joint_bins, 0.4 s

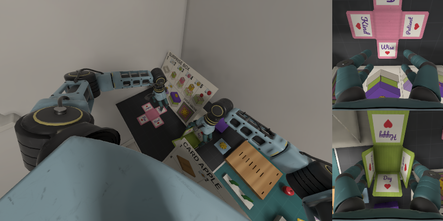R joints 59 19 -82 90 78 -85 6, 376 8 92, -27 14 -95, 47 88 0, 90, tips 19 -52 131, 19 54 132, -19 53 131, -19 -54 131. L joints 53 58 -72 96 -111 78 102, 462 294 75, 0 0 -100, 44 90 0, 66, tips 19 41 131, 19 -41 131, -19 -41 131, -19 41 131. Torso joints 780. Base. Camera 114 38 665, 46 28 -84, 52 -86 0

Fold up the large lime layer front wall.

125 127 126 125 125 131 126 182 128 127 128 128 128 127 128 127 128 128 129 127 128 128 128 128 128 128 128 150 128 128 128 128 128 128 128 128 128 128 128 128 128 128 128 128
